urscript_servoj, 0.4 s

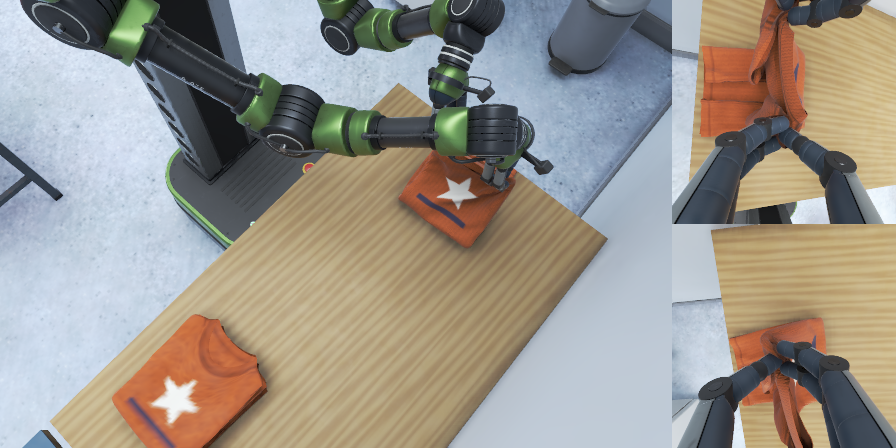R joints -26 49 67 31 -88 119, 694 130 175, 19 0 -98, 0 -100 0, 0, tips 0 -11 144, 12 1 147, -12 2 145. L joints 6 15 121 60 -105 112, 556 134 176, 34 -26 -91, -2 -96 27, 0, tips 0 3 145, 12 -3 147, -12 -8 146. Torso joints 529. Base. Camera 748 -409 1102, -23 26 -94, 74 67 1
servoj([-0.4601, 0.8630, 1.1728, 0.5352, -1.5283, 2.0806]) # right
rq_move(255) # right
set_thumb([0.000, -0.011, 0.144]) # right
set_index([0.012, 0.001, 0.147]) # right
set_middle([-0.012, 0.002, 0.145]) # right
servoj([0.0985, 0.2680, 2.1085, 1.0484, -1.8354, 1.9609]) # left
rq_move(255) # left
set_thumb([0.000, 0.003, 0.145]) # left
set_index([0.012, -0.003, 0.147]) # left
set_middle([-0.012, -0.008, 0.146]) # left
set_torso([0.529])
set_base([0.000, 0.000, 0.0000])

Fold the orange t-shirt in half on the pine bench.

set_thumb([0.000, 0.019, 0.125]) # right
set_index([0.012, -0.025, 0.130]) # right
set_middle([-0.012, -0.021, 0.131]) # right
set_thumb([0.000, -0.029, 0.122]) # left
set_index([0.012, 0.024, 0.130]) # left
set_middle([-0.012, 0.016, 0.133]) # left
set_base([0.000, 0.001, 0.0004])
